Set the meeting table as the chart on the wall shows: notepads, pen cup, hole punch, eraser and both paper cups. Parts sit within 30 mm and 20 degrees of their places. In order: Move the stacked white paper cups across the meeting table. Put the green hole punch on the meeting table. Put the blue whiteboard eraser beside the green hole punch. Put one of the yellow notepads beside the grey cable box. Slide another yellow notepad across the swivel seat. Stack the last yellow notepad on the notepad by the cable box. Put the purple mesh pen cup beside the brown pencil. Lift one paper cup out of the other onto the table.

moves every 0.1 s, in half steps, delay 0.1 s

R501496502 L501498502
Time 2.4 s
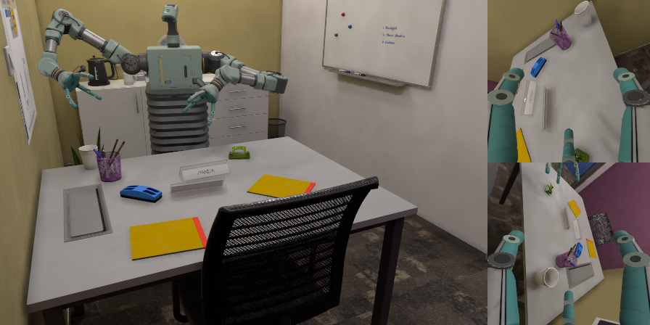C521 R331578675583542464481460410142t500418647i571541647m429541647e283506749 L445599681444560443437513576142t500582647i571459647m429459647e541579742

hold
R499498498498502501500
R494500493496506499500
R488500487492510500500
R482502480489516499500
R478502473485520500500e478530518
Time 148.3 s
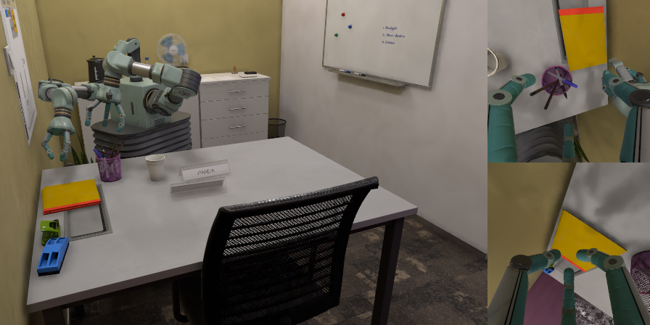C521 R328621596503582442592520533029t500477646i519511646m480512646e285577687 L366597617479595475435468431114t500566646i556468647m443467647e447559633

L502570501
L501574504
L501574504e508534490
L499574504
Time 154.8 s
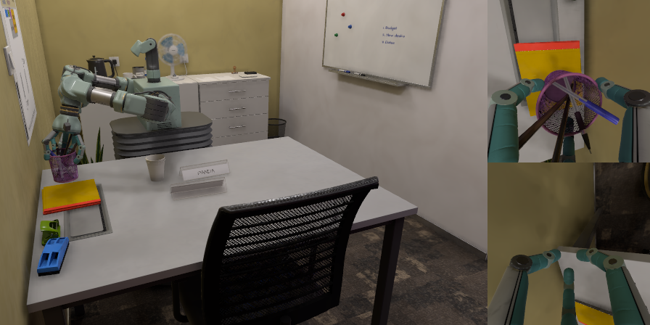C521 R300636653466590472592526471029t500477646i519511646m480512646e293568732 L342614574482595473442468425086t500554647i543475647m456475647e420576597

hold
hold
L504500478500492500500
L505506451500486500500
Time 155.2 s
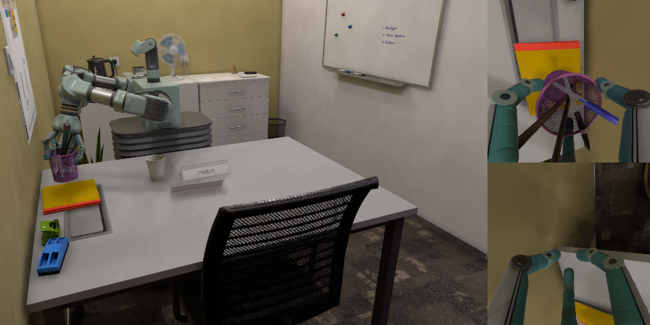C521 R300636653466590473592526471029t500477646i519511646m480512646e293568732 L342614573482595473443468425086t500553647i543475647m456474647e421576597

L509512419500476500500
L511514402500472500500
L513508393498468501500
L514504391498466501500i478508496
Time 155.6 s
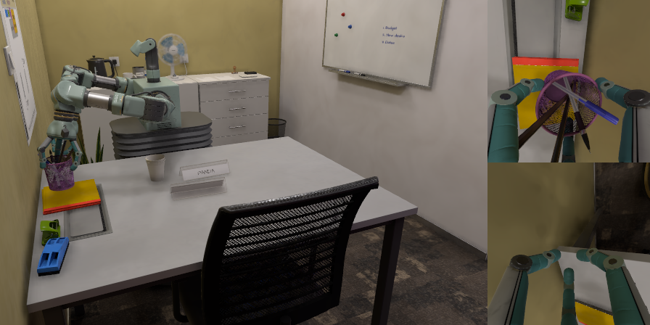C521 R300636653466590473592526471029t500477646i519511646m480512646e293568732 L343617559486595472454468417086t500553647i543475647m456474647e418576596

L515494393498466501500
L515490394498466501500
L513502410498470501500
L511522427498476501500
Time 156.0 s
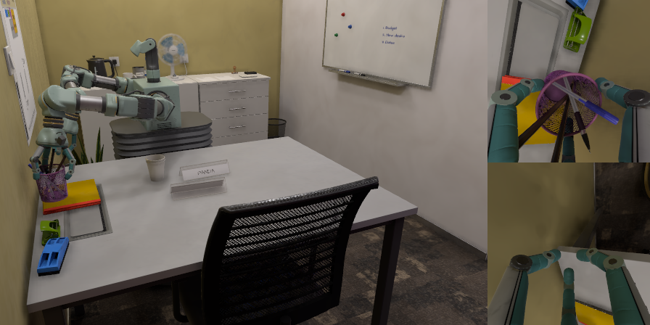C521 R300636653466590473592526471029t500477646i519511646m480512646e293568732 L346617539492595469473468409086t500553647i543474647m456474647e410574596

L509544456498486501500
L505554480
L503552497
L501542504
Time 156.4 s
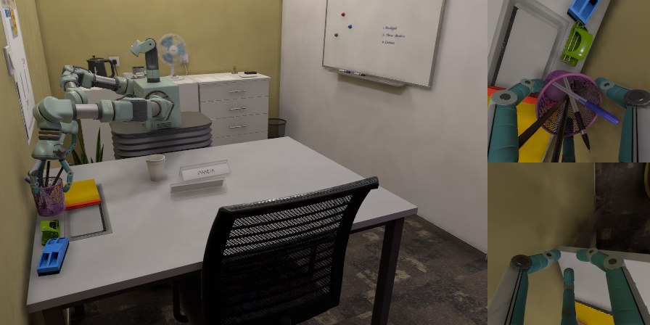C521 R300636653466590473592526471029t500477646i519511646m480512646e293568732 L347625530495595468480468407086t500553647i543474647m456474647e404577596

L502530506
L502524506
L501514504
hold
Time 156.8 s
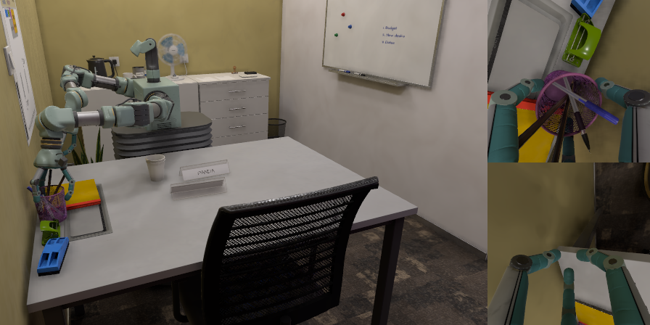C521 R300636653466590473592526471029t500477646i519511646m480512646e293568732 L347632531494595468480468407086t500553647i543474647m456474647e405580595

hold
Lt500493500i483506498m517506498
Lt500498500i494502500m506502500
Lt500501500i501500500m499500500
Lt500502500i502499500m498499500
Lt500503500i502498500m498498500
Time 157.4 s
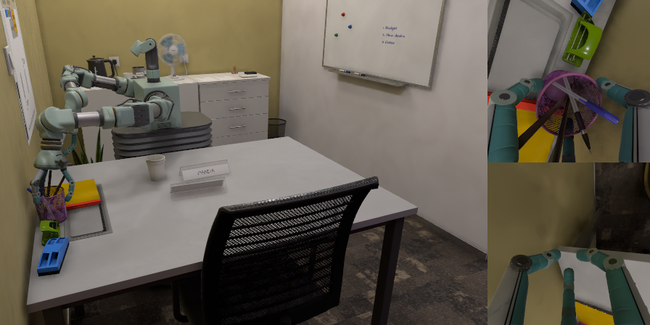C521 R300636653466590473592526471029t500477646i519511646m480512646e293568732 L347632531494595468480468407090t500555647i545474647m455474647e405581595

Lt500503500i503498500m497498500
Lt500509500i509495500m491495500
Lt500506500m492496500
hold
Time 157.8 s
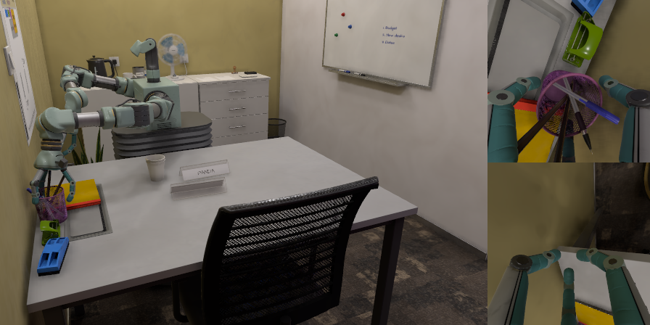C521 R300636653466590473592526471029t500477646i519511646m480512646e293568732 L347632531494595468480468407107t500563647i552470647m447469647e405581595

hold
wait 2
L501492504
L501474504
L501452504
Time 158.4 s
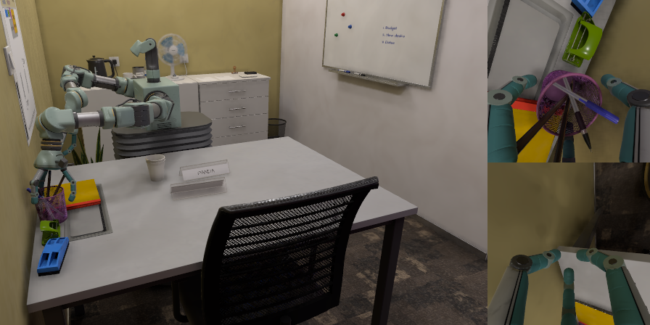C521 R300636653466590473592526471029t500477646i519511646m480512646e293568732 L347632531494595468480468407110t500563647i554469647m446469647e405581595

L501424502
L501404502
L501390504
L502388508
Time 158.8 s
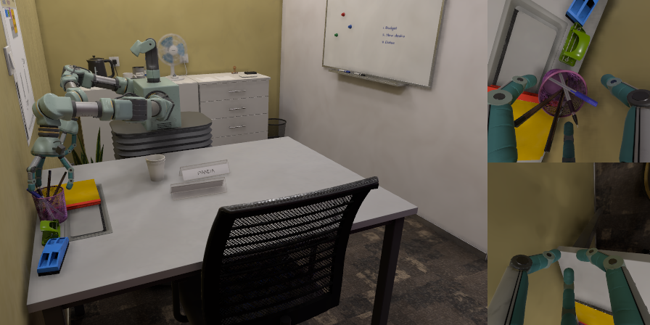C521 R300636653466590473592526471029t500477646i519511646m480512646e293568732 L347619530494595468480468407110t500563647i554469647m446469647e403576596

L506396523498498501500
L511412543498496501500
L518448568497496503500e555476504
L523484587495496505500e582504497
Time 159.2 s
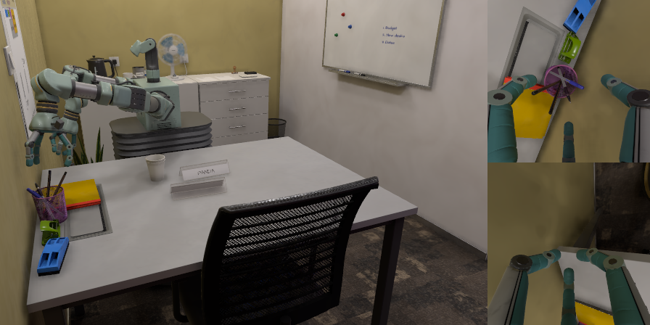C521 R300636653466590473592526471029t500477646i519511646m480512646e293568732 L348601536494594467482466408110t500563647i554469647m446469647e405566599

L527512602496496507500
L528524611498494507500
L527532615502492506500
L522542614505492505500
